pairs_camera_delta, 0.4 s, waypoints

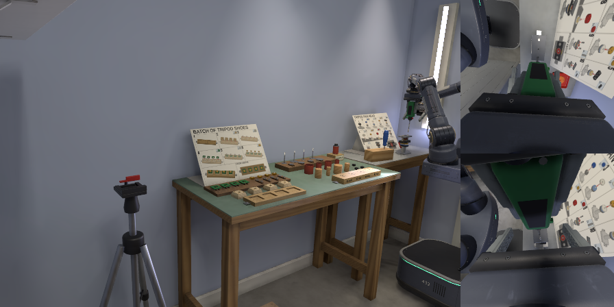R 1298 -248 2463, -64 72 -27, -56 -20 81, 104. L 1283 -301 2442, -2 97 23, -56 -20 81, 42. Base. Camera 548, 2 -97 -23

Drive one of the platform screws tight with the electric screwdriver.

R: position x=-12 y=-1 z=-11 rotation rx=-3.1 ry=-1.3 rz=+4.7 | L: position x=+2 y=-1 z=+1 rotation rx=+0.1 ry=+0.0 rz=-0.1 grip=-12 | base forward=+0 left=+0 turn_left=+0.0
